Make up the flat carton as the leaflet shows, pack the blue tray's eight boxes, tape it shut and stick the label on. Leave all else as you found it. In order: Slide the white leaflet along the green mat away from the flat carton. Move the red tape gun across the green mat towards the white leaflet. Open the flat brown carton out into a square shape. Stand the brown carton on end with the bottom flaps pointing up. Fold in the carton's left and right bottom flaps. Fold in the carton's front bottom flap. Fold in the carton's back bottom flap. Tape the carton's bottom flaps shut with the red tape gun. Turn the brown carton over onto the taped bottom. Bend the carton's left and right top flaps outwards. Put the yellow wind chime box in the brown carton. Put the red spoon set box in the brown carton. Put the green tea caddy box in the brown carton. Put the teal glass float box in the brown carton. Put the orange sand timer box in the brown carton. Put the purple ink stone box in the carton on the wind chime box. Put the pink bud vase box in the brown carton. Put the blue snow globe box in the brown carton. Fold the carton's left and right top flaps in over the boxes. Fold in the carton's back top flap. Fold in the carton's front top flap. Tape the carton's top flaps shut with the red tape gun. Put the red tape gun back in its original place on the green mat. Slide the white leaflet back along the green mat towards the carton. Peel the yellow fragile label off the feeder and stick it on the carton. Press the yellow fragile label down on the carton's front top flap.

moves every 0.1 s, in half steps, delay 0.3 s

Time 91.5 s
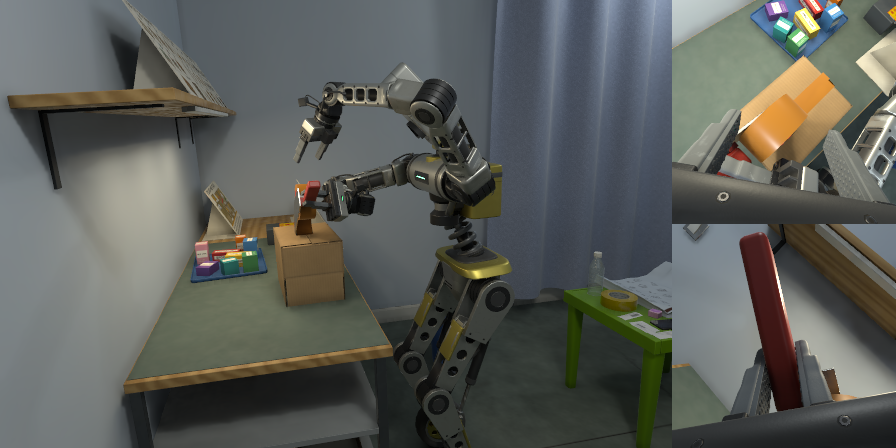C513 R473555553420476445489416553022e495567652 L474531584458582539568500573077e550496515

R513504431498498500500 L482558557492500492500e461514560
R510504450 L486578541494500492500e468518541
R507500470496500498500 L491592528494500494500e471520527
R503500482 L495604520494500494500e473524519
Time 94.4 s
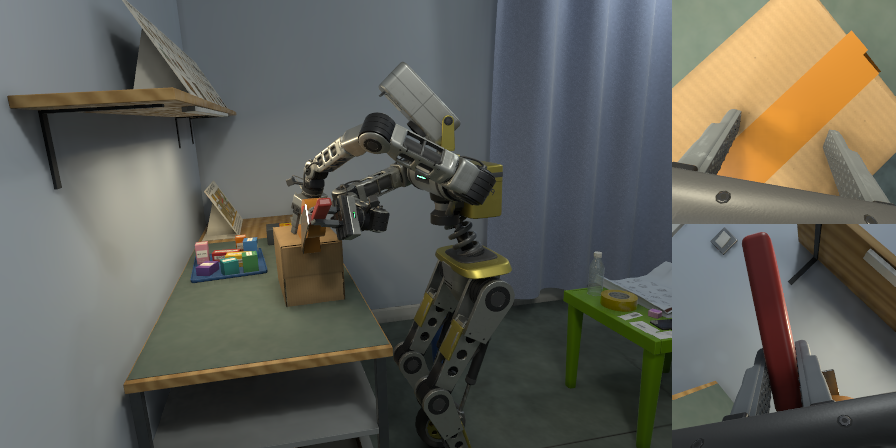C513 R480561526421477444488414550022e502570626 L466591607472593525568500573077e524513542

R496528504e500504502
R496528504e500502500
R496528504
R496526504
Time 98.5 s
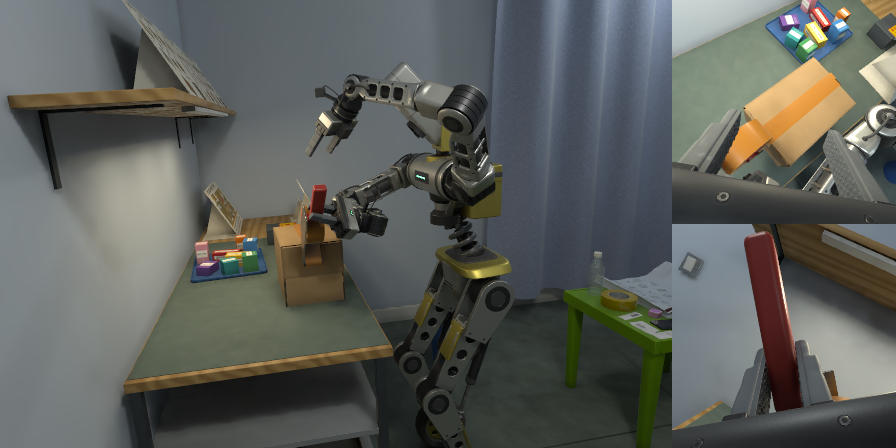C513 R478560533418467452484433573022e503576629 L487525558446572543562500578077e572509487

R500492498 L542522368
R503456484508500502500 L542524368
R507416474514500503500e491446480 L544524368
R507406484514500503500e487438489 L544524368
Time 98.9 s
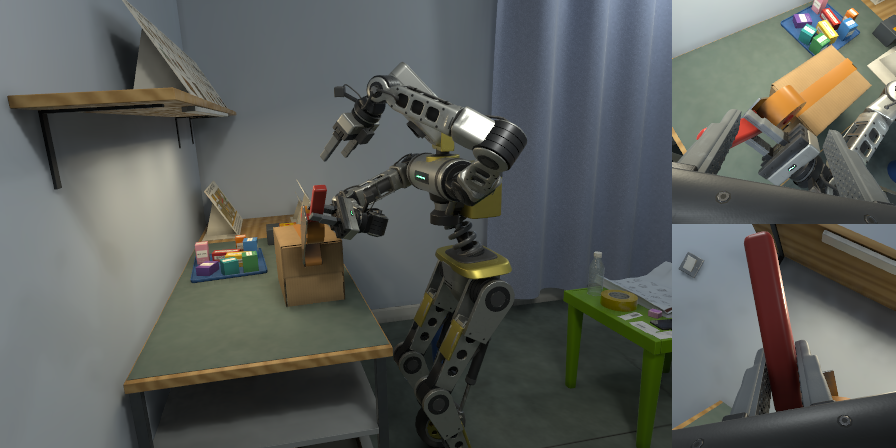C513 R478560533418467452484433573022e503576629 L498527531444570544562500579077e585527476

R500418508510500504500e484450509 L539524382494504500500
R488440549502500502500e478474543 L508530450476526505500
R482458583494500500500e473490571 L473538525456550512503
R476472603490500498500e474500591 L451548572453564514500
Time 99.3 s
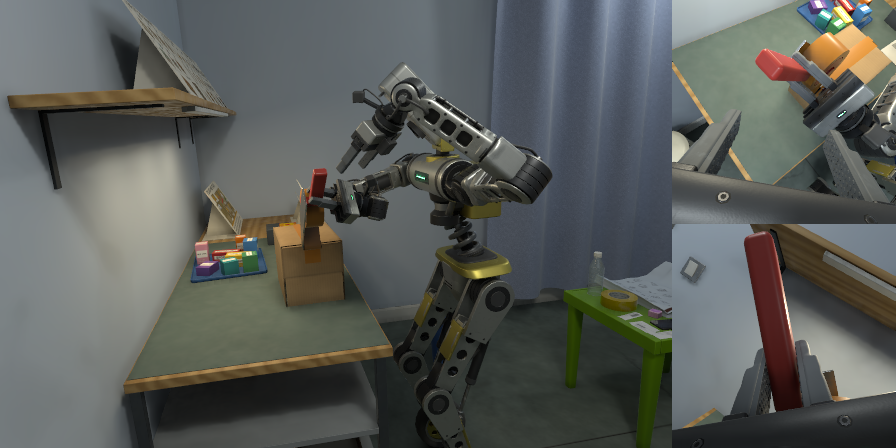C513 R479544529419470450485428567022e501565626 L507532504444570544562500579077e594541473

R477476607490500498500e480502595 L445554580461566516500
R479476607490500498500e486502601 L447560578475562513500
R479476609490500498500e495502602 L452566580487556513500
R477476611490500498500e503502606 L453568580500548510500
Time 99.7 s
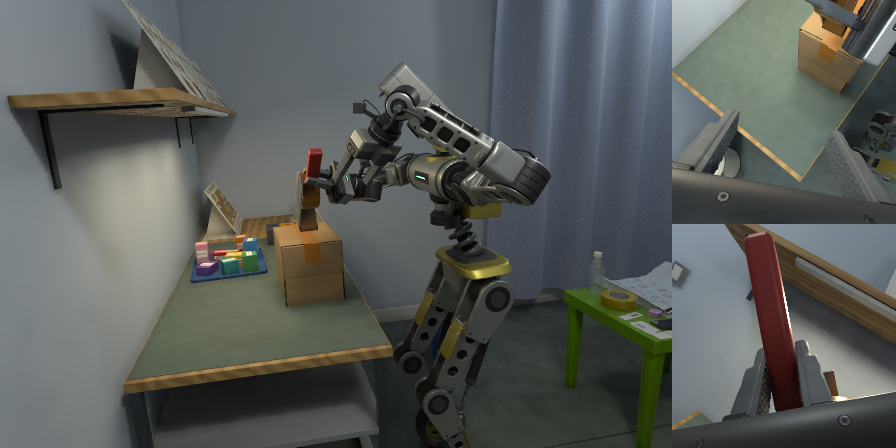C513 R475536547419468451485431571022e496564644 L502541509454578543585524548080e586535474

R478478603490500498500e508500602 L459566574508540508503
R487486565494500500500e509498562 L474542545508522506500
Re503496524
L500500498
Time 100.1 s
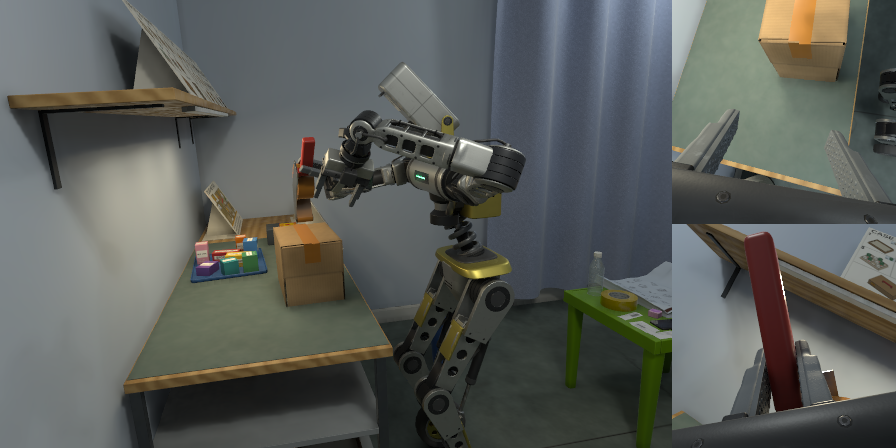C513 R470531570418466454483437576022e495565666 L491555525466578553594534510082e575532476

L500500498500500500500
hold
hold
R500498500
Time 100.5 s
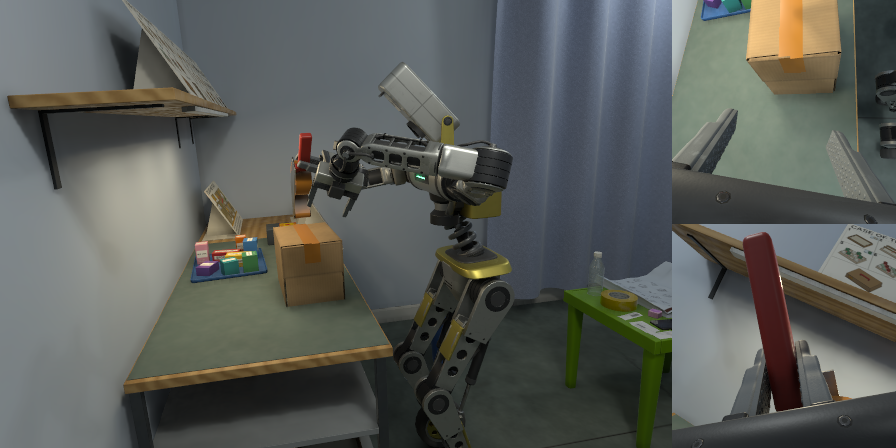C513 R469530575418465454483439577022e496565668 L489559529468576557593536505083e574532476

hold
hold
R490490544496500500500 L485532529510508500500
R480484591492502496500e524498585 L468566557522518499500
R469496619495514480500e528490593 L463584572530516497500
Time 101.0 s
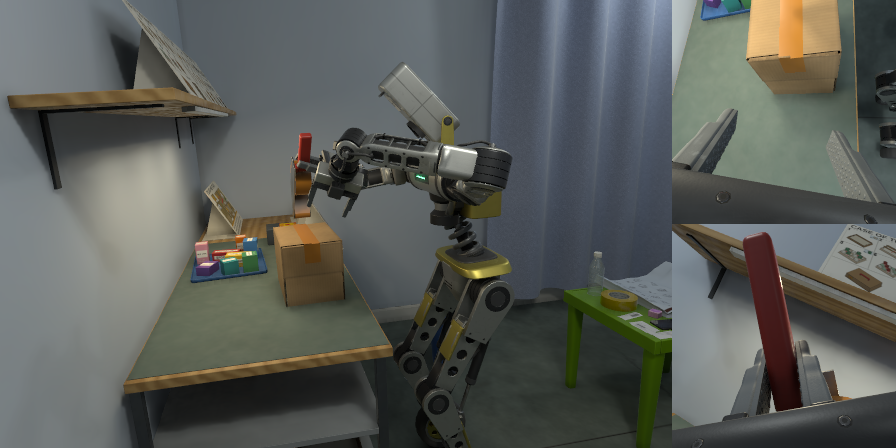C513 R469530575418465455483439577022e496565669 L489559529468576557593535505083e573532476

R465514622499524466500e527480577 L467584566534508495500
R467522620500530460500e527476567 L473588559536500488500
R465526622502532458500e529476563 L475592557537496484500e452576510
R465532622502532458500e530480555 L479592559537492480500e458596512
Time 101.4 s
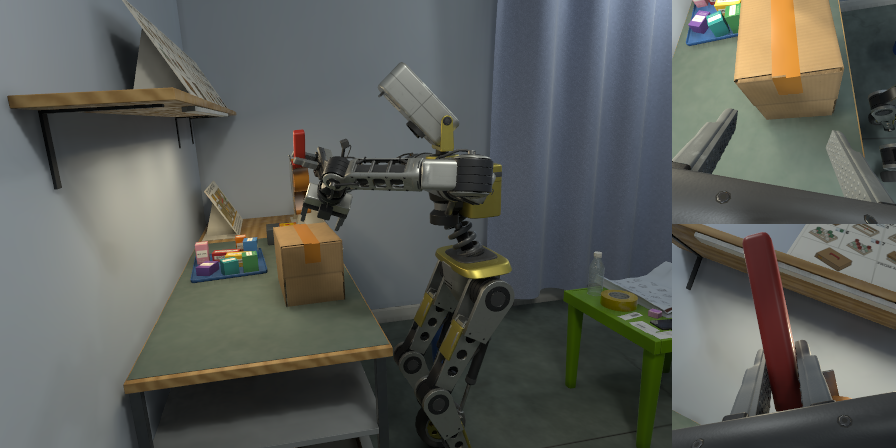C513 R463530597410475464482445582022e501563686 L482574542477564573594533502083e563537477

R469540615500532458500e532482553 L484594557537488474500e465602516
R473550609498532458500e532488545 L489590559535486470500e473602521
R476560603494530458500e532496541 L492584556531486471500e477596527
R478572595486530461500e532508537 L498556536519492481500e491562518
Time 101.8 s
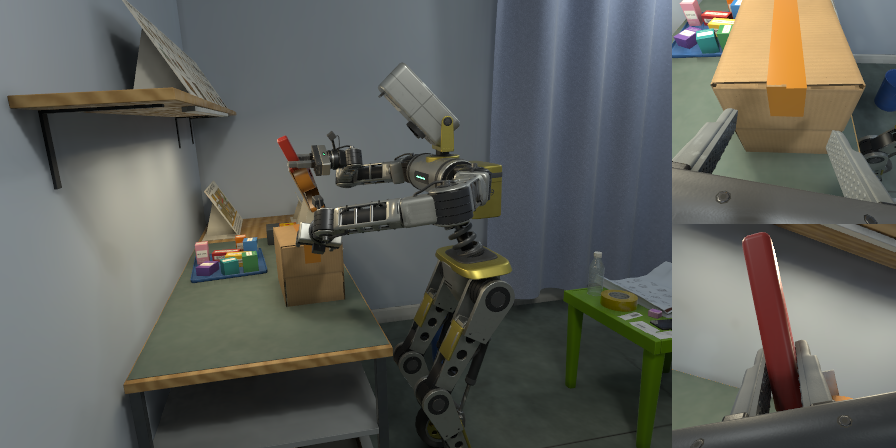C513 R456537622401504485485450585022e507559698 L477594555480545587598516514083e554555480

R482580587480530463500e531512533 Le498524506
R485592579478528463500
R487600573478528463500
R489606571476530463500
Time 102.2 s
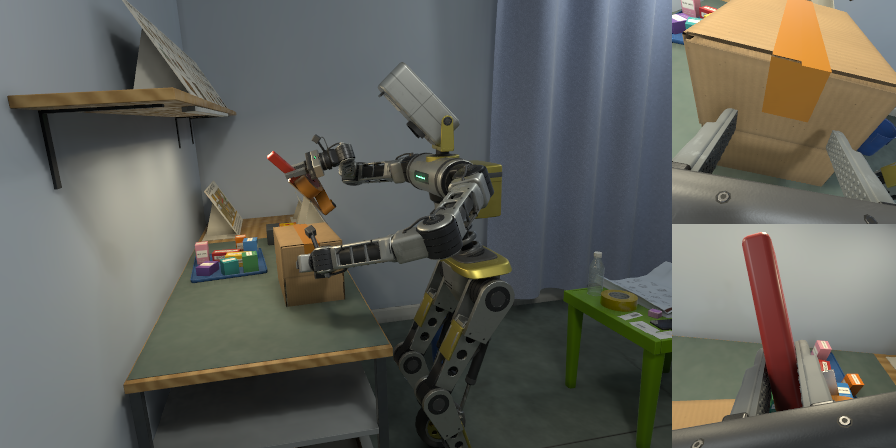C513 R450552643406532505492462592022e514560707 L476606563480534592598500521083e551569484

R489606571476530463500
R491604568478528463500
R491604566478528463500e523506517 L500500500
R493604566476528463500
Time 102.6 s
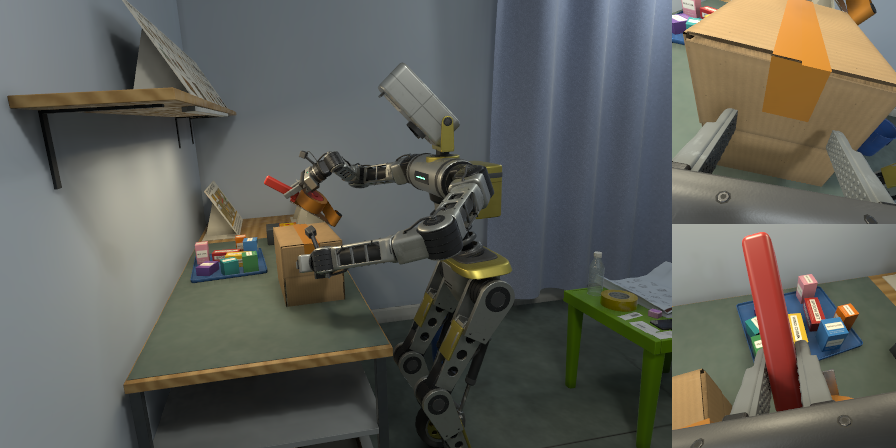C513 R448571656418555514502478598022e519564711 L476606562480534592598500521083e551569484

R493602566476528461500
R493602566476528461500
R495600560478526465500
R498596536487516479500
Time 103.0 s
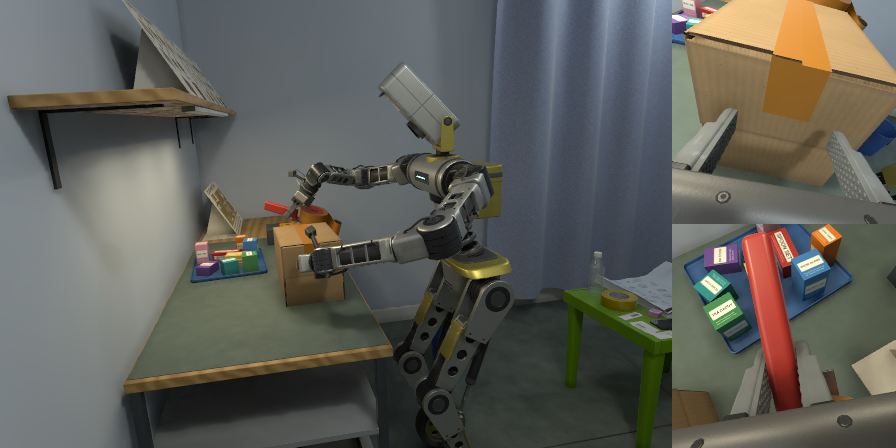C513 R445597673442579518521494597022e525567715 L476606562480534592598500521083e551569484

R501592512496506490500
R502590500
R502586498
R504568498
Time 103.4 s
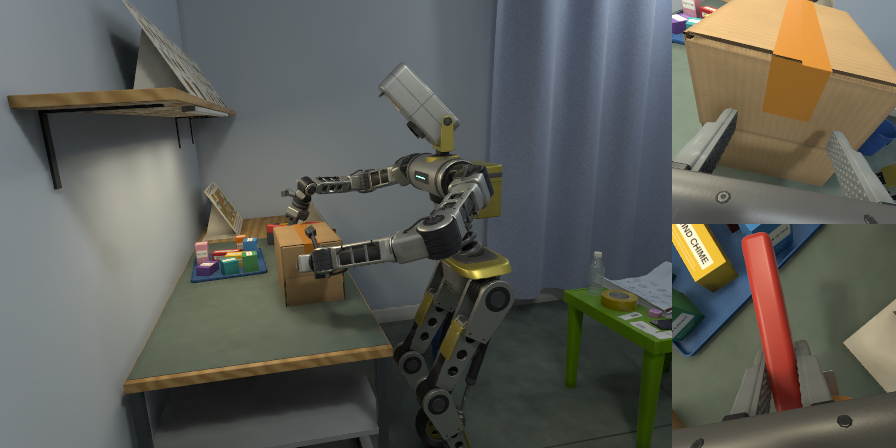C513 R444618681458589515533500594022e526572714 L476606563480534592598500521083e551569484

R504550498
R502534500
R500530500498500498526
R500516500
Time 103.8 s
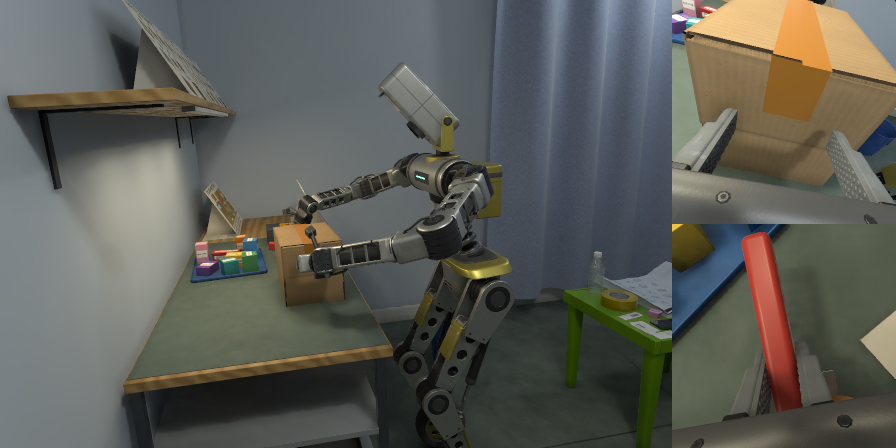C513 R444634681458589516533499594022e527577713 L476606562480534592598500521083e551569484

hold
hold
hold
hold
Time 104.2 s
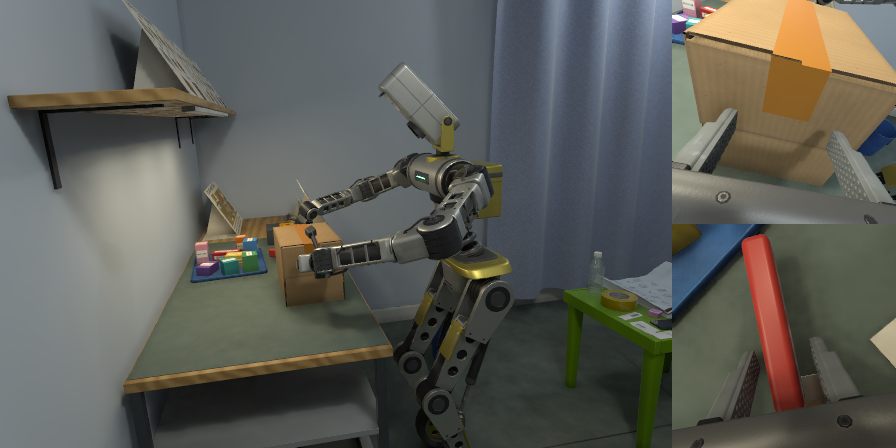C513 R444638681458590514533500594048e527578712 L476606562480534592598500521083e551569484

R516468495
R530434489e511466522
R535418486
R535426482498504494481
R531446467483522475500
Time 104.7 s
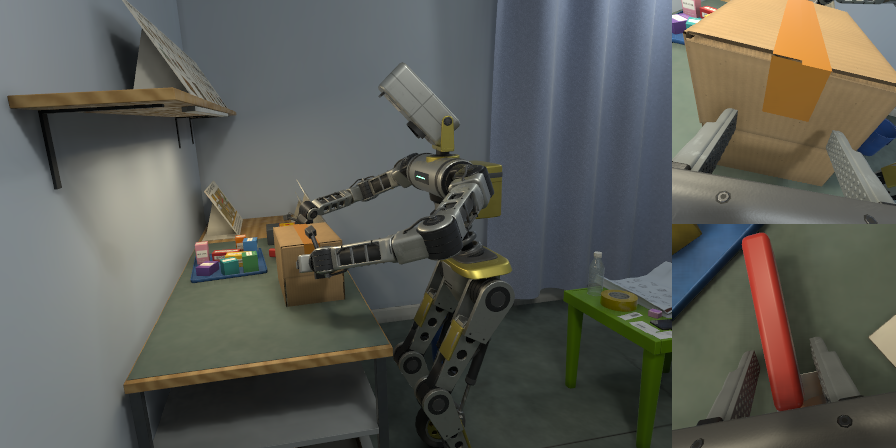C513 R446633680458590515533500594048e528575714 L476606562480534592598500521083e551569484

R526466445466542451467
R521476431457552440500
R521476425455552438490
R519472425452552444500
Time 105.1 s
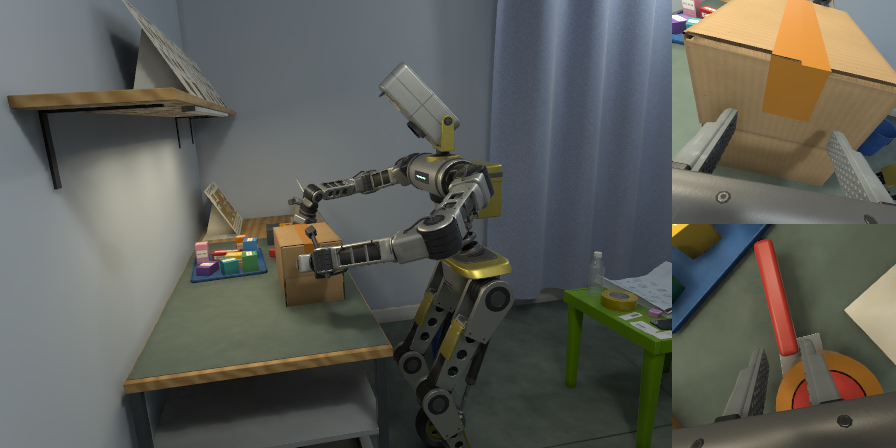C513 R453620675470595511543503590015e524573712 L476606563480534592598501521083e551568484

R517470423446552450500
R513468421440550457500
R509466422434552463500
R505462422432554467500e522532507
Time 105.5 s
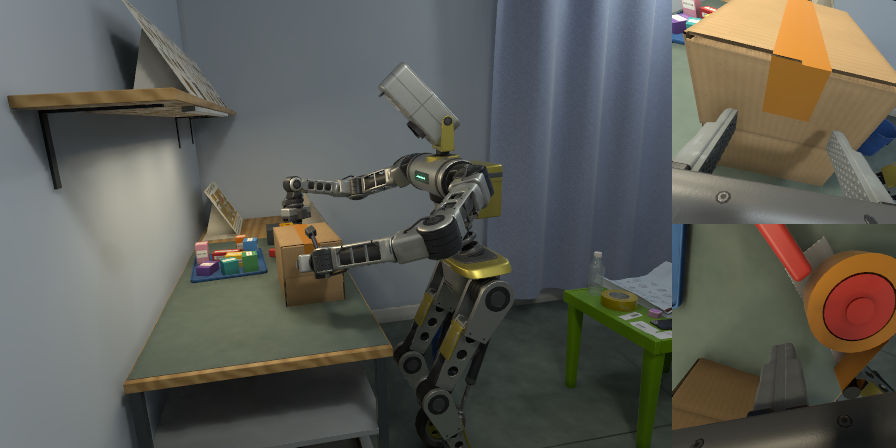C513 R458614659512597480576504565000e514576701 L476606562480534592598500521083e551568484

R503462430437550471500
R502474458461530482500
R501490486486512493500
hold
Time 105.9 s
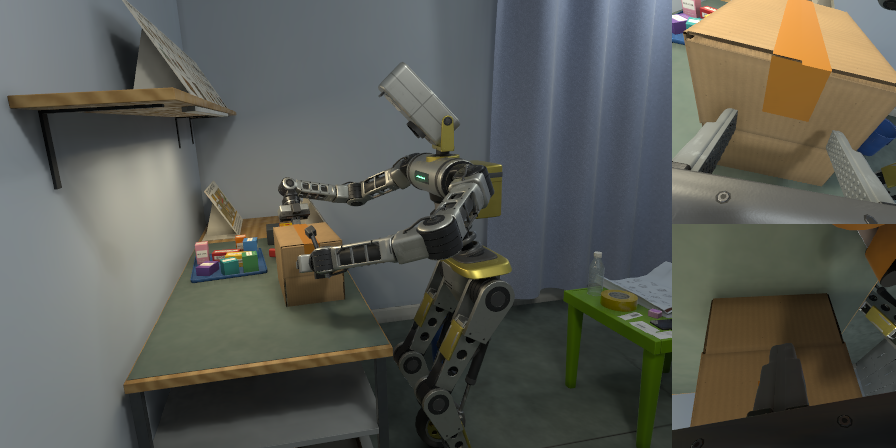C513 R459606643520571433595502530000e517582701 L476606562480534592598500521083e551568484

hold
hold
hold
R500502498
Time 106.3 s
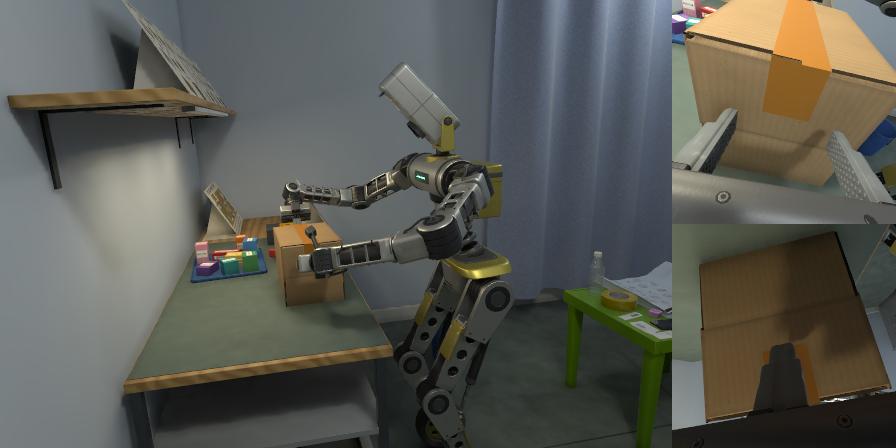C513 R460604639517562423598500521000e519584701 L476606562480534592598500521083e551568484

hold
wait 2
R500506492500498500500 L498504508508498502500
R501510486 L499510516518498503500e508544510
R501512482 L497514518522498503500e509558516
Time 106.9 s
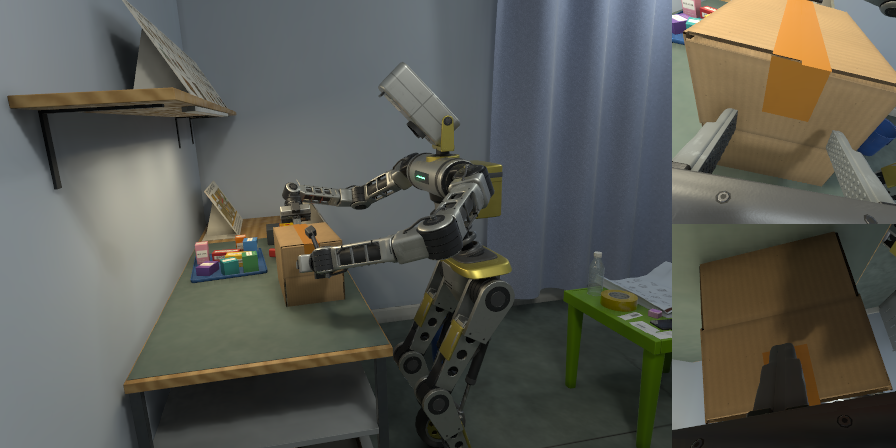C513 R460604639517562423598500521000e519584701 L476606562480534592598500521083e551568484

R503512482 L497512518520500503500e507558520
R503508484 L497506516512500503500e503540516
R503502486 L499502514e500520510
R503498488 L497498512e500510506
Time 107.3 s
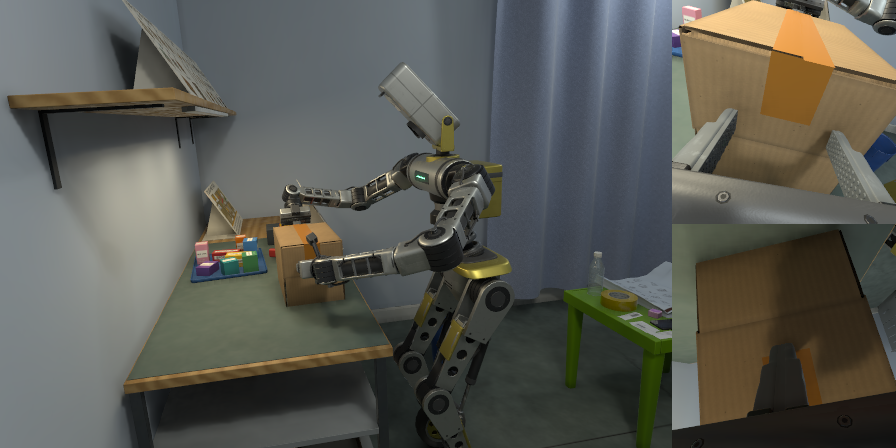C513 R460607636517562423598500522000e518585700 L475608566479521595598500522083e552579487

R503496488 L497496514500500498500e496510508
R501476488 L499474514503500488500e496504504
R501452486 L501452514507500474500e494498502
R503446486 L501444514512502447500e486500509
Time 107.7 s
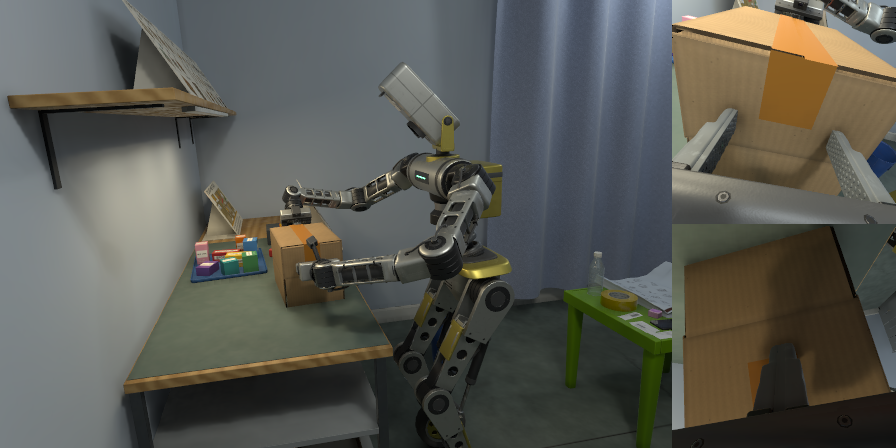C513 R460607634517562424598499521000e518585699 L475608567478519596598500522083e552582488

R505454486 L501452514519502421500e481512519
R503470484 L501468512526498405500e487534529
R503482480496498500500 L500484510532494401500e499548532
R505498478 L500500508534490400500e509552530
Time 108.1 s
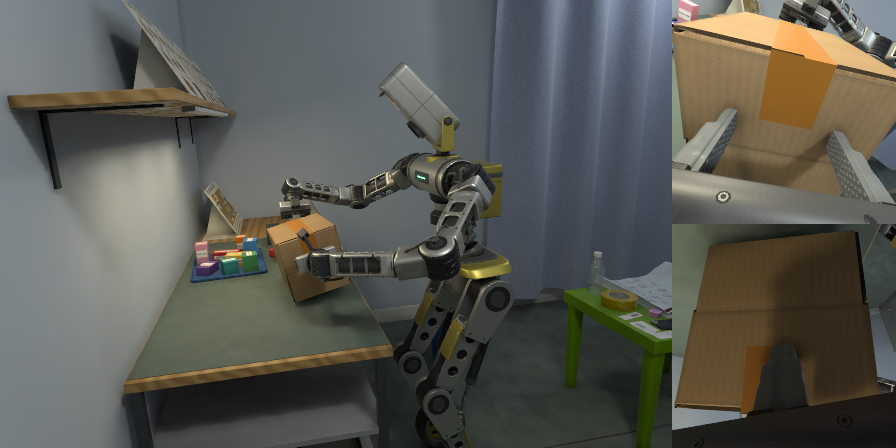C513 R460597634517563424598500521000e516582700 L475598567485517597591464521083e551582490

R505512478 L502512506534486398500e519550523
R505526476 L502524506530484397500e529546517
R505532476 L502530504527482397500e530536511
R503534476 L502532504524482397500e528520499
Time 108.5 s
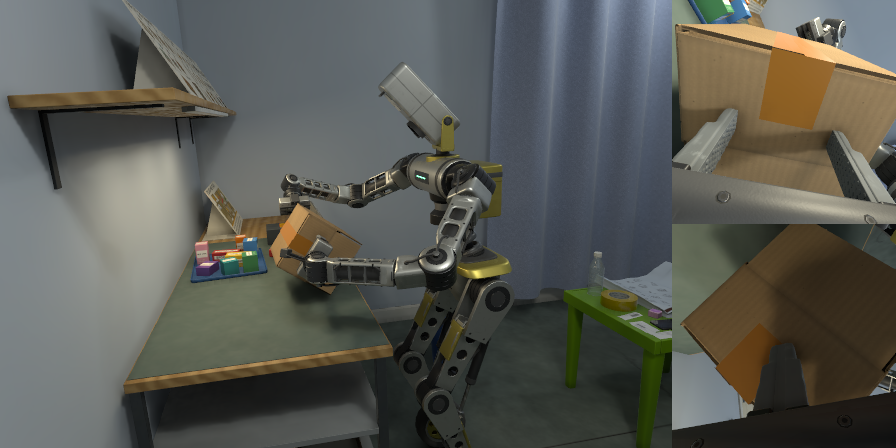C513 R460596632517562424598500521000e516582699 L475598566484504599541410510083e553592494

R503532476 L500530502520482397500e524506491
R505532476 L500528502516484397500e515492485
R505530478 L500528504513486395500
R505532480 L500528506513488395500
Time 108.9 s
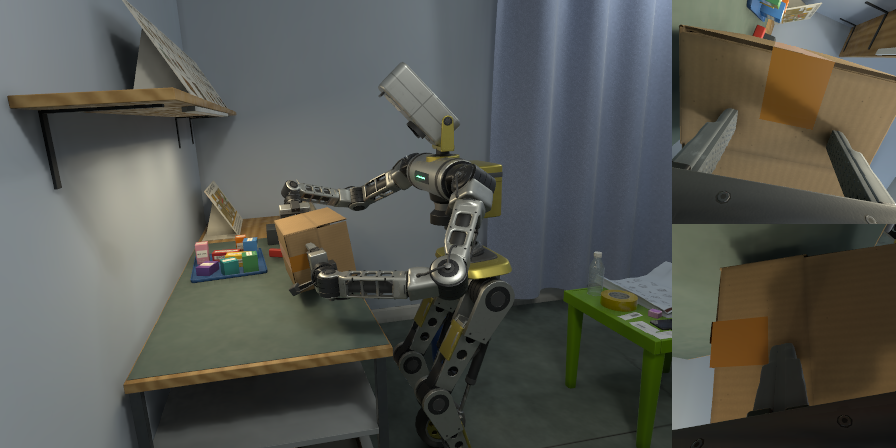C513 R460603630517562424598500521000e516585698 L475605563472503596468405493083e560597494

R503538480 L500534506513492395500
R503544482 L500542508514496405500
R505550484 L500546510514500417500
R505550486 L501548514511502441500e475514525
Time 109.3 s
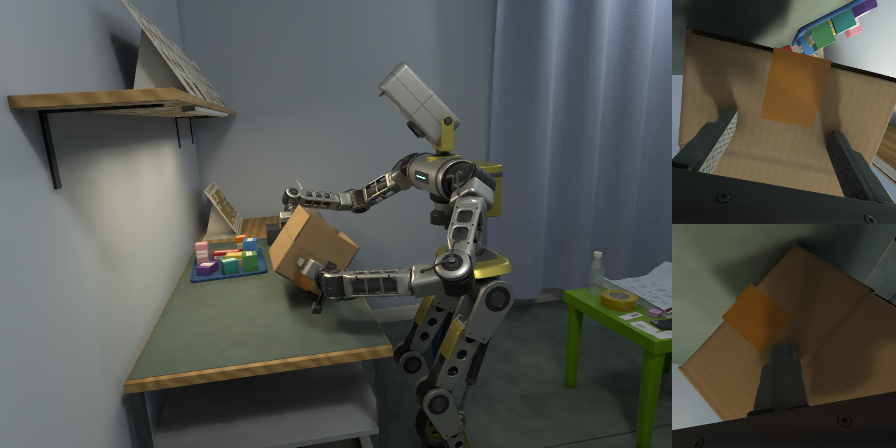C513 R460610628517562424598500521000e517587697 L475612561470516594413454480083e560591490

R503546486 L501542514509502466500
R505538488 L501536516503500484500
R504528490 L501526512498500494500
R500514504 L504512498494500498500
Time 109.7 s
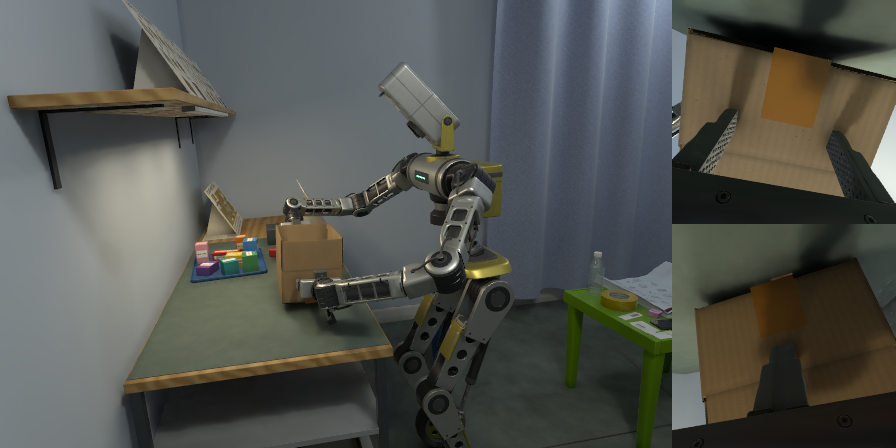C513 R460620628517562424598500521000e519591695 L475621561478519596402498478083e555592493

R497504516 L507506484492502498500
R497500518 L503502482494500498500
R498498510 L502498492
L500500500498500500500
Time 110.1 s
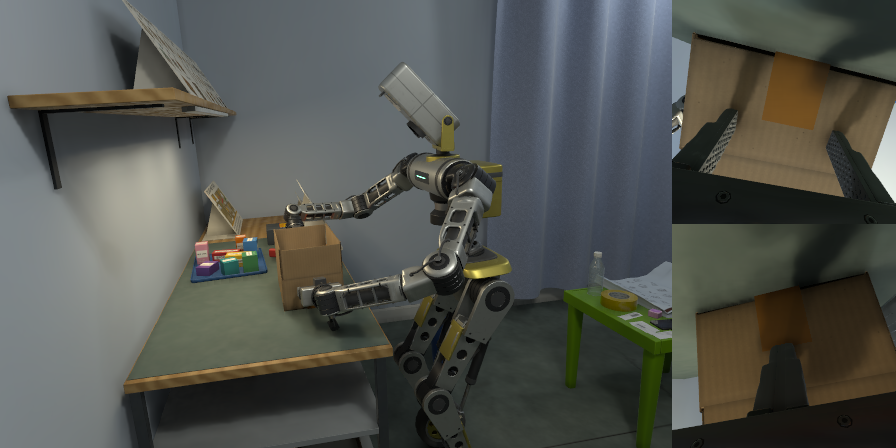C513 R460624629517562423598500522000e519592695 L476625560479522595402500478083e555592493

hold
R500492502500500500540 L500494498496500498496
R500454510500502500540 L500466490476502495500
R503412516502504500540 L499432484454504490494
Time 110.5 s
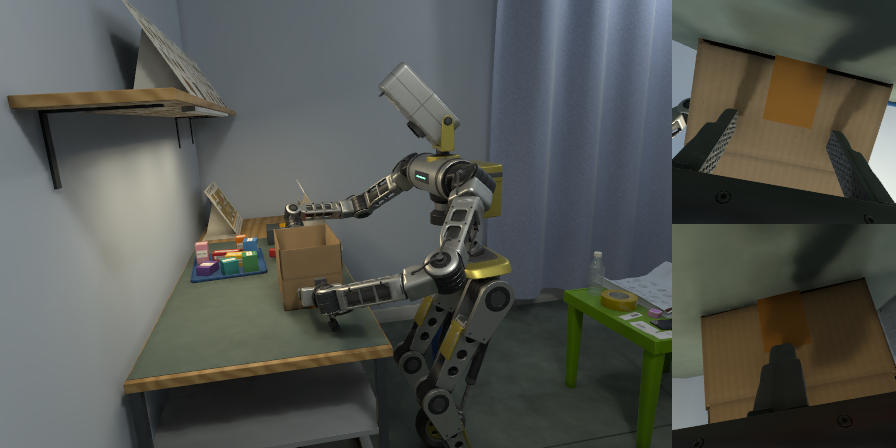C513 R460623630517561423598500522000e519591695 L476625559479524595402500478083e556592493

R503388516514504503529 L501412482443504488500
R502386506528502505505 L501410482441504489490
R504392492540500506500 L500402490446502490500
R505406480546500508500 L498398500450500490496e456406506
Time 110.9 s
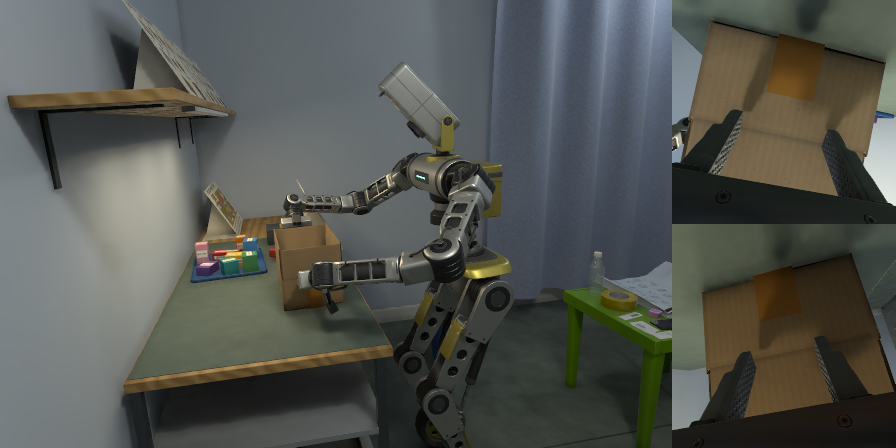C513 R460608633515565425598500520069e518586699 L476613556483550585402500480074e553577486

R508440458546500510500 L497414520452498490500
R509476442540500508500 L494436536454498490500
R508512448532500505500 L490468552458500492500
R505534470522500503500 L487494559462500494500
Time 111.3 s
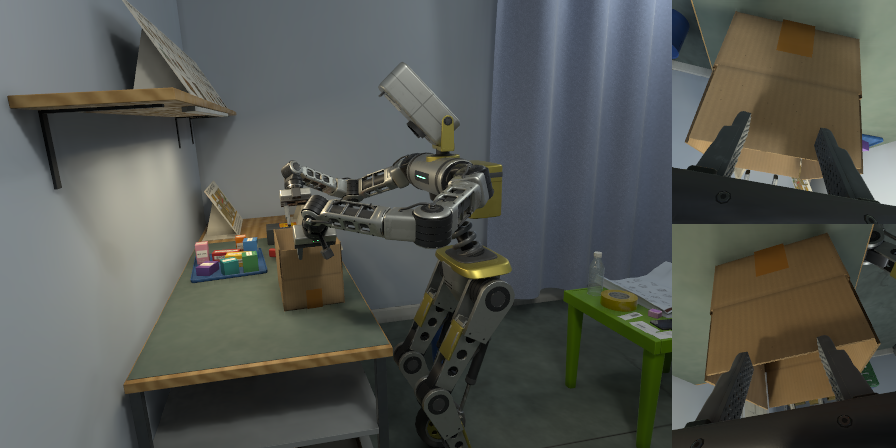C513 R462589629510586449598500519060e509573695 L476593556488579560402500481060e544558487

R500546498512500503500 L492526544474500495500
R497544522506500502500 L497544516486500497500
R494532542 L503546484
R490524556 L506534466
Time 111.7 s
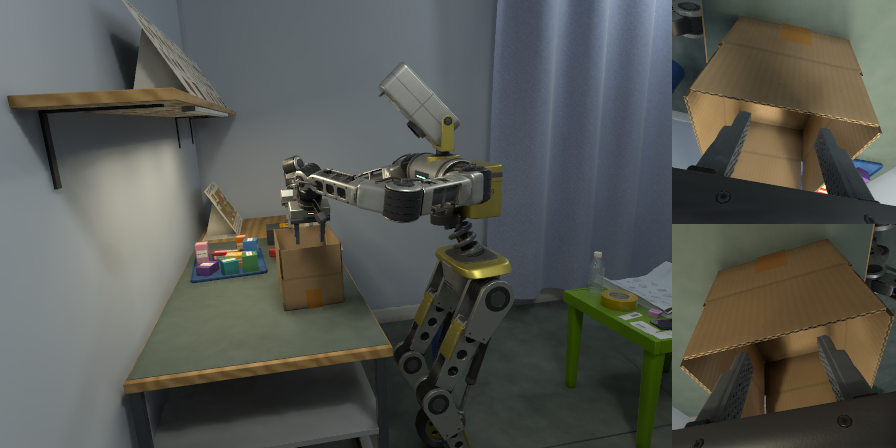C513 R463594622507594465598500519060e504573688 L473591567493593536402500481060e530550499

R489530561 L510524452500500500500
R488542557 L510522444e531504467
R490554546e523508529 L510532444
R494560536 L508542450
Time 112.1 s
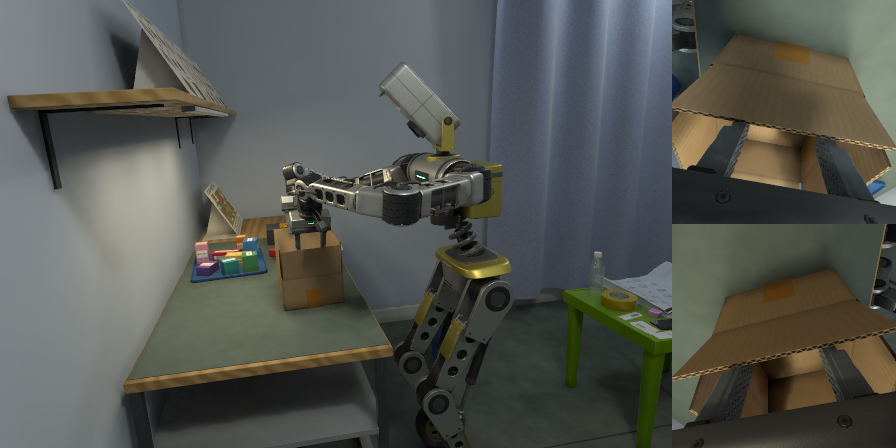C513 R461600632506594466598500520060e509574694 L475598561493594534402500480060e533553496

R497566522 L508554460
R499568512 L507560468
R498546506 L503566480
R498514504 L501564488
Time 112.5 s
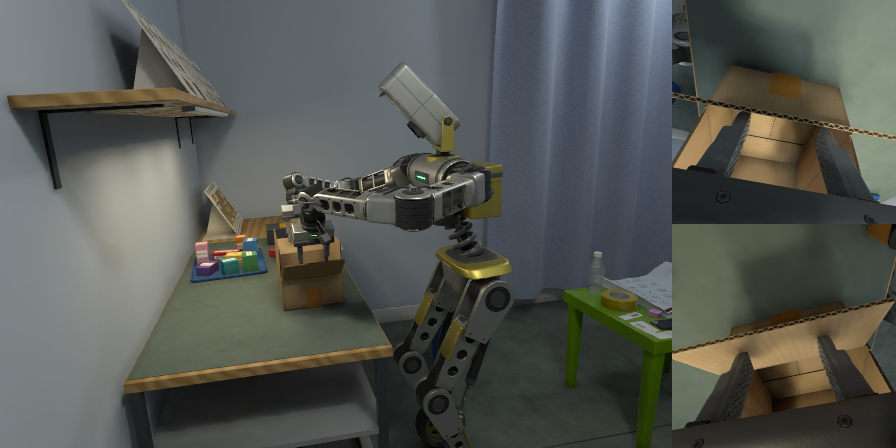C513 R459612639506594466598501520060e513577699 L476606551493594534402500480060e539556490

R497466512 L500542494
R495428524 L500512496
R495406530 L501466486
R495404530 L505428476
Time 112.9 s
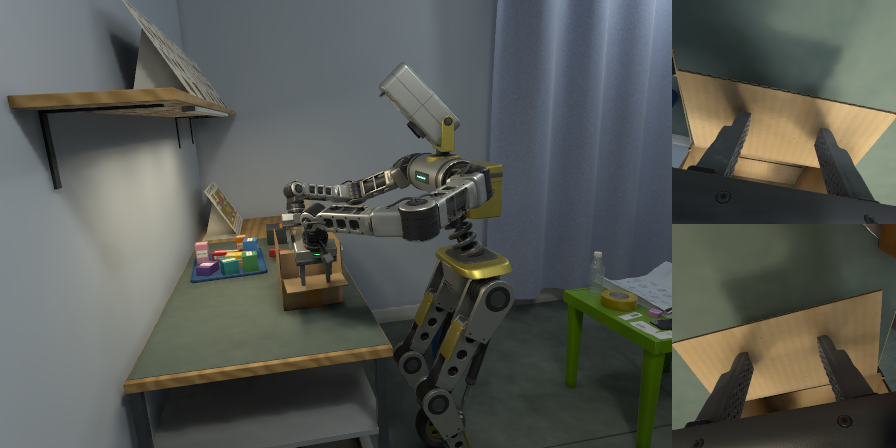C513 R459614641507594467598500520060e513578699 L477617548493594534402500481060e541561489

R493404528 L505408470e513458485
R493412526e490448506 L507404472e511456485
R497444516e494458508 L505404472e510458490
L505412474
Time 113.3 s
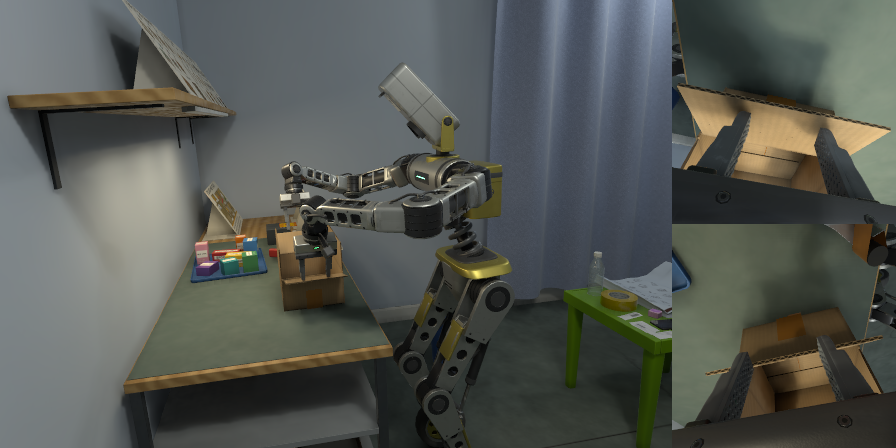C513 R458594647507594467598500519060e511570700 L478605544493594534402500480060e543555487

L503444484
L502480494
hold
R500500500
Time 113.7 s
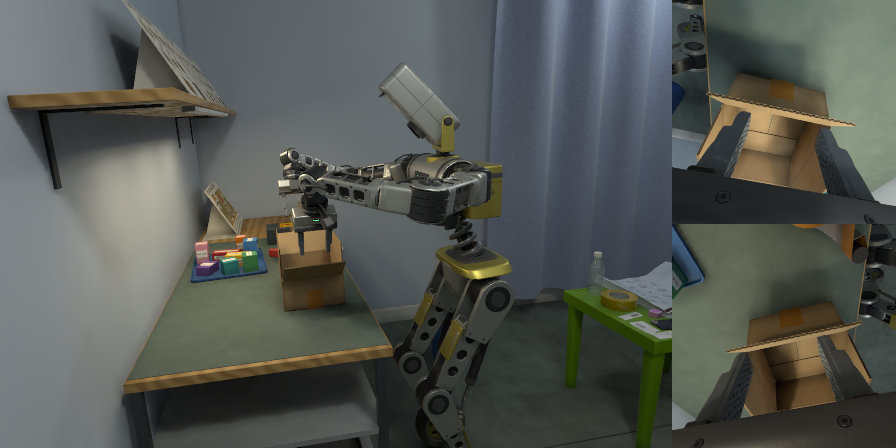C513 R458587649507594467598500519060e511564701 L479587539493594534402500481060e545548486

hold
R500490500e500488500 L500492500e500490500
R500474500e500472500 L500476500e500474500
R500460500e500460500 L500460500e500460500
R500460500e500460500 L500460500e500458500
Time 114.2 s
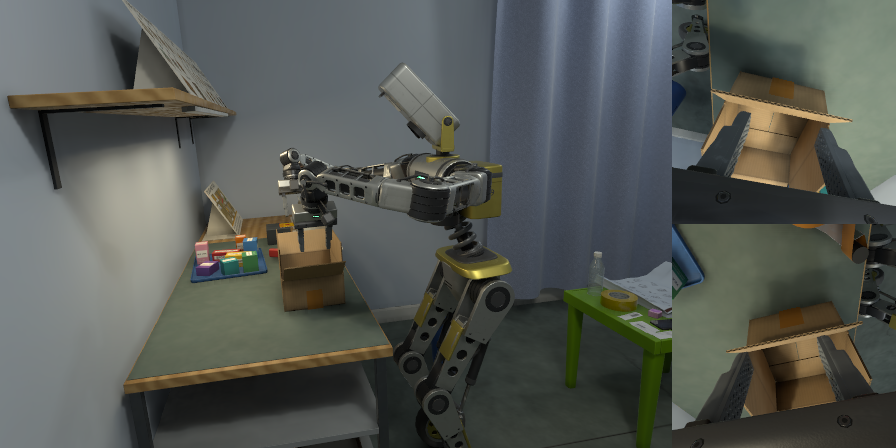C513 R458587649507594467598500519060e511564701 L479587539493594534402500481060e545548486

R500470500e500468500 L500470500e500466500
R500486500e500484500 L500486500
hold
hold
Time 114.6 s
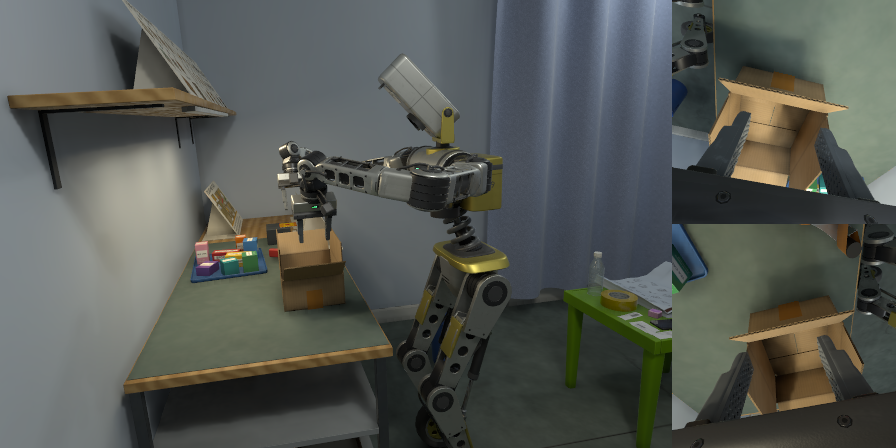C513 R458579649507594467598500519060e511556701 L479579539493594534402500481060e545539486

hold
R500498500 L500498500
E499499
E484499
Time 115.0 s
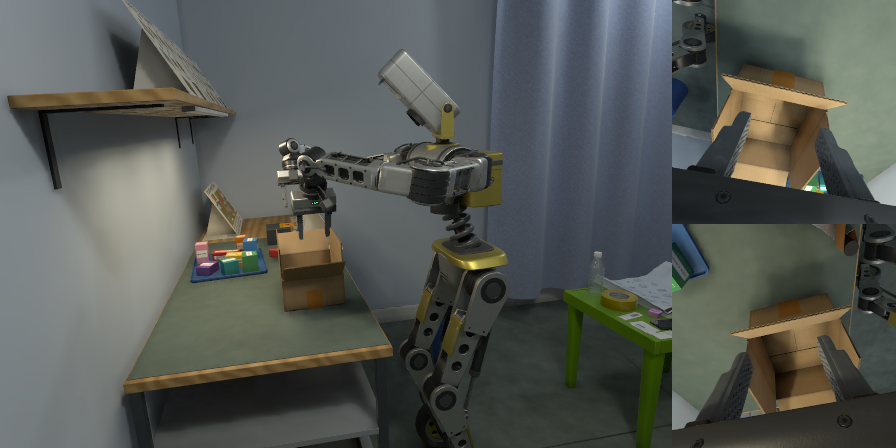C513 R458578649507594467598500519060e511555702 L479578539493594534402500481060e545539486

E455497
E421495
E398494
E394494
E411495
